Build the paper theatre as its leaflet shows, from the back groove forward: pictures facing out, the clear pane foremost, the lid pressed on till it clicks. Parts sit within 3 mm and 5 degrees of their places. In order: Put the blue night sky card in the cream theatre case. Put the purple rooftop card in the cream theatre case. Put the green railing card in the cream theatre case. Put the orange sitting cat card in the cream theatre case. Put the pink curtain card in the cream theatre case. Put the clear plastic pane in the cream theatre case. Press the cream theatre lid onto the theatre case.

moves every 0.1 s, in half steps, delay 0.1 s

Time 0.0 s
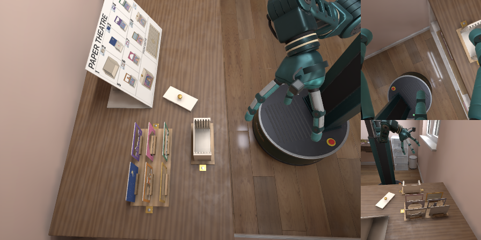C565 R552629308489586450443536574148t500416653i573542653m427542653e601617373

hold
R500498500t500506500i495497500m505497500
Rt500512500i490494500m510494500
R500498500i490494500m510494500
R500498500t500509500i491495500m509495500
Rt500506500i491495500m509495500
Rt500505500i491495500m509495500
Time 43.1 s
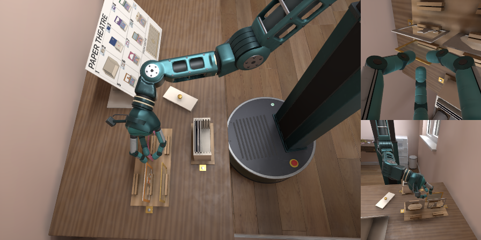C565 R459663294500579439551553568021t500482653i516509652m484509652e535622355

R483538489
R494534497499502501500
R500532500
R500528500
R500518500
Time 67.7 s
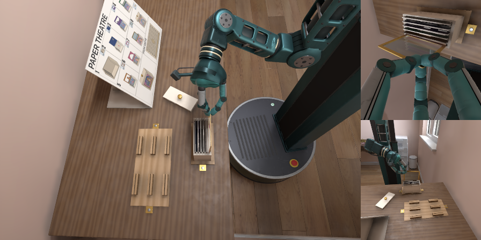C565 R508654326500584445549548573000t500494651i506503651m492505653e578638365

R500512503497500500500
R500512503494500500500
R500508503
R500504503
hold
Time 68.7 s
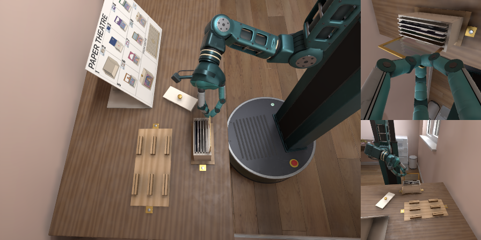C565 R508659327501581442549550571000t500494651i506503651m492505653e579638365

R499532501
R500532500
R500526500
R500520500
R500510500
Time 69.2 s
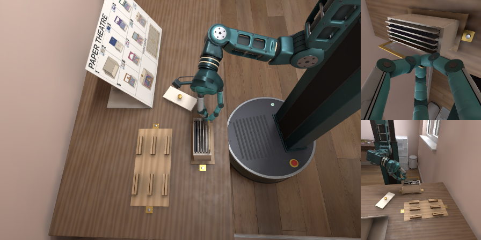C565 R507667327501581441550551570000t500494651i506503651m492505653e580638365

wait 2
Rt500516489i478487482m526485479
Rt500502496i493496493m510494491
Rt500487500i512507500m491505498
Rt500481501i519511501m484509500
Rt500479503i521512503m482510501
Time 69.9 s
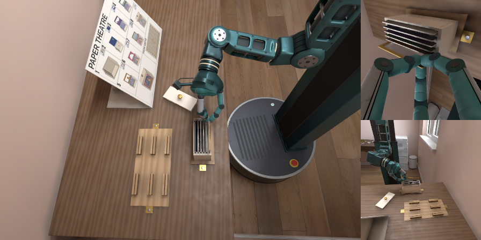C565 R507669327501581441549551570002t500491650i507504650m491505651e581638365

Ri514508502m487507502
Rt500495501m495503501
Ri508504502
Rt500501500i501501501m501499500
R500498500i499499501
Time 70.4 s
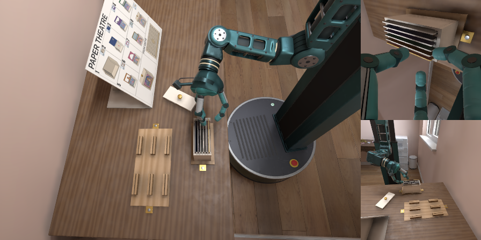C565 R507669327500581441549551570043t500471653i526515652m474515653e581638365

R500484500i498499500
R499464501i498499500
R494462509503496503500
R486478517510488507500
R479496524516480510500
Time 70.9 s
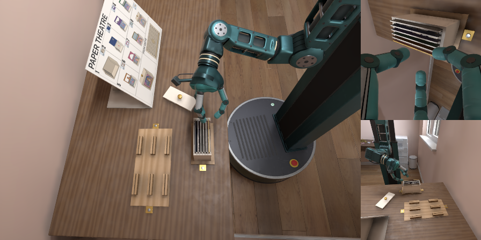C565 R507663328500581442548551571041t500472653i525514653m475514653e579638365

R475508531520478511500
R474514536520478511500
R474514536520476511500
R474514536521476512500
R474514536521476512500
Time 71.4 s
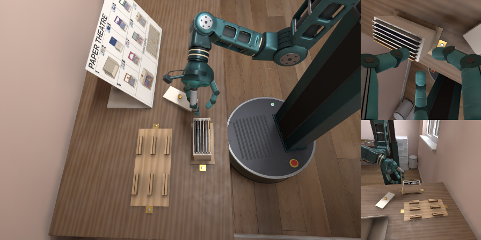C565 R500665337502590457527541587040t500472653i525514653m475514653e567636367

R474514536521476512500
R474514536521476512500
R474514536521476512500
R474514536521478512500
R475514534521478512500
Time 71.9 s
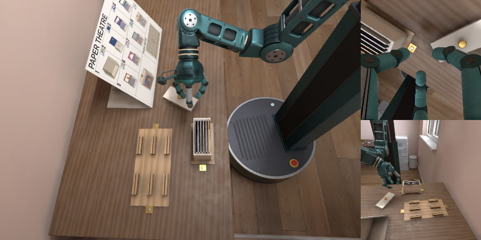C565 R493669347498597475501525597040t500472653i525514653m475514653e557634369

R475514534521476512500
R478514531520476514500
R479514527520476514500
R483520523520480511500
R483528523516484510500
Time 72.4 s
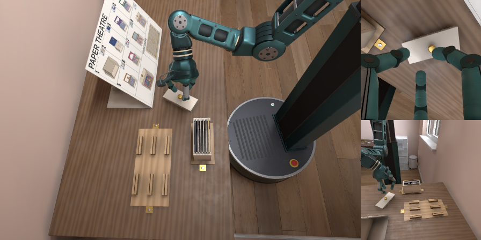C565 R486673357488599493477504597040t500472653i525514653m475514653e552632369

R486534520509490506500
R489538514504496501500
R493532507
hold
hold
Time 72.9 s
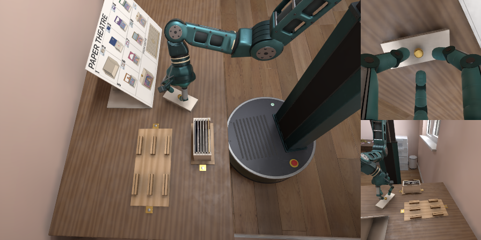C565 R482682361485599500469496595040t500472653i525514653m475514653e551631369

R503500500
hold
R500508497t500506500i495497500m505497500
R499522496
R500528497t500506500i495497500
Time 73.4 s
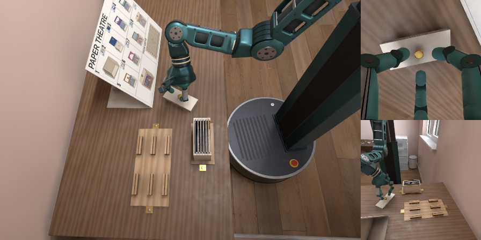C565 R482683361484599500470496595038t500473653i524514653m476514653e551631369

R501524499t500506500i495497500m505497500
R501518499t500506500i495497500m505497500
R500514500t500506500i495497500m505497500
Rt500506500i495497500m505497500
Rt500506500i495497500m505497500
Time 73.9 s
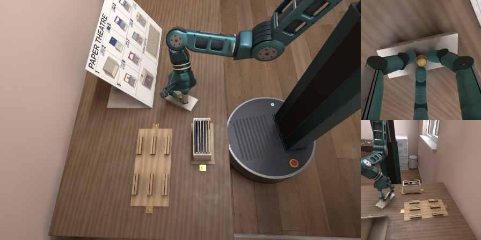C565 R483689361485599500470496595020t500483653i516509653m484509653e551631369

R499502499t500501500i498499500m505497500
Rt500500499i499499499m505497500
Rt500507496i491495495m507496496
Rt500517492i480488488m517490489
Rt500524487i471483479m526485480
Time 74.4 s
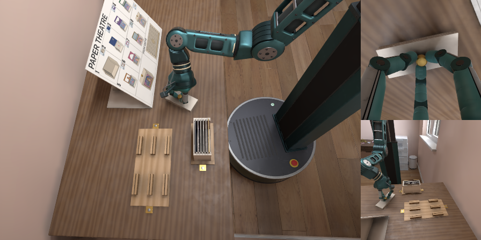C565 R483689361485599500470495595014t500485653i515508653m488507653e551631369

Rt500519490i476486484m521488485
Rt500519490i475485483m522487485
Rt500517491i477486485m519489487
Ri477486485
Ri477486485
R500494500i477486485
R500482500
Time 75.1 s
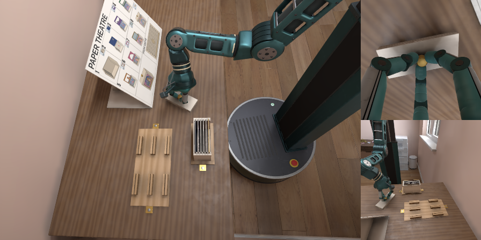C565 R482689361485599500470496595011t500487652i514508653m489506652e551631369

R500466500
R500450500
R500434500
R499428499
R499454499500502500500t500518490i476485484m520489486
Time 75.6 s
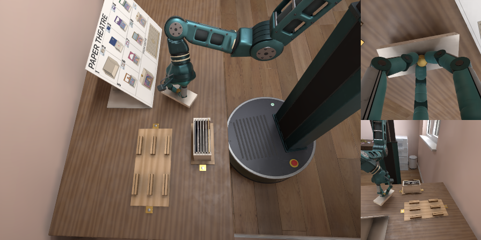C565 R482676361484599500470495595011t500487652i514508653m489506652e551631369

R499486499t500520488i474484481m523487483
R500498500500500500500t500519490i475484483m522488485
Rt500517491i478486485m519490487
R500500500i478486485
R503490494500508500500i478486485
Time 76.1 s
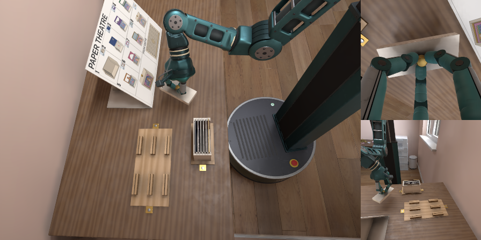C565 R482672361484599500470495595011t500487652i514508653m489506652e550631369

R505470486500520500500i478486485
R511458474499530501500i478486485
R515456464497534500500i478486485
R521462453499532499500i478485485m519490487
R525472440499532499500i478485485m519490487
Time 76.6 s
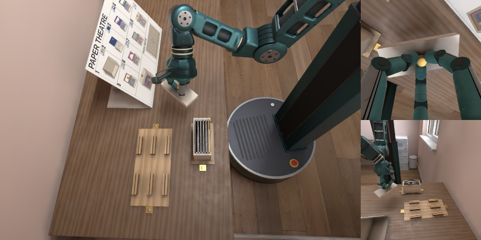C565 R485663354484599503493496600011t500487652i514508653m489506652e553632367

R529482430500532500500i478485485m519490487
R533492423500532500500i478485485m519490487
R534496419497534500500t501519490i475484483m522488485
R534498419497534500500t501521488i473482480m525487482
R534500422499532501500t501523486i470481477m527485480
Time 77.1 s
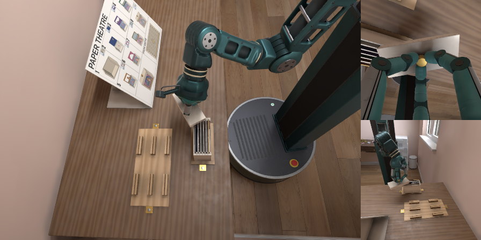C565 R494660334486599507524497597011t500487652i513508653m489506652e561635360

R532500427499532501500t501523486i471481477m527485480
R529500436497532500500t501523486i471481477m527485480
R523498445497532500500t501523487i471481478m527485480
R516500457499532499500t501523487i471481477m527486480
R510504473499532499500t501523487i471481477m527486480
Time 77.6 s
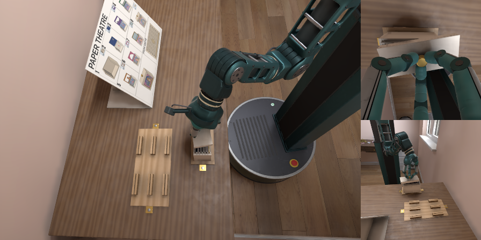C565 R502660316489599510552498585010t500487652i513508653m489506652e567636355

R505508486499524501500t501523487i471481477m527486480
R503510494499512501500t501523486i471481477
R501508499t501523486i471481477m527486480
Rt501523486i471481477m527486480
Rt501523487i471481477m527486480
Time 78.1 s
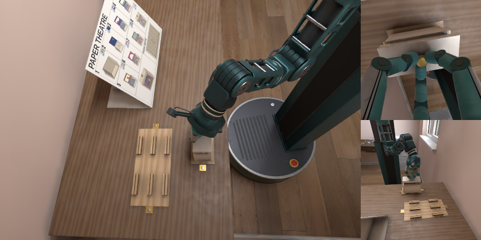C565 R503662314490599510564498576010t500487652i513508653m489506652e568636353

Rt501523487i471481477m527486480
Rt501523487i471481477m527486480
R501502501t501523486i471481477m527486480
R501506501500498500500t501523486i471480477m527486480
R500510500t501523486i471480477m527486480
R500512500t501523487i471480477m527486480
R500512500t501523487i471480477m527486480
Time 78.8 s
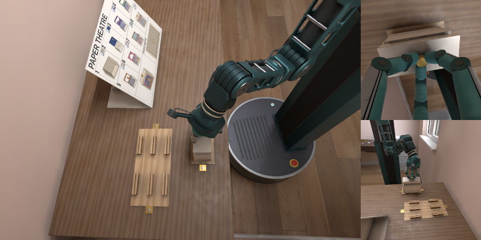C565 R503664314490599510564498577010t500487652i513508653m489506652e568636354

R500510500t501523486i471480477m527486480
R500510500t501523486i471480477m527486480
R500512500t501523486i471480477m527486480
R500512500t501523486i471480477m527486480
R500508500t501523487i471480477m527486480
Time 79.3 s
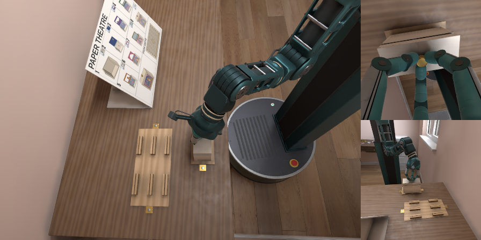C565 R503667314490599510564498577010t500487652i513508653m489506652e570636355

R500506500t501523487i471480477m527486480
R500508500t501523486i471480477m527486480
R500510500t501523486i471480477m527486480
R501512501t501523486i471480477m527486480
R501514501t501523486i471480477m527486480
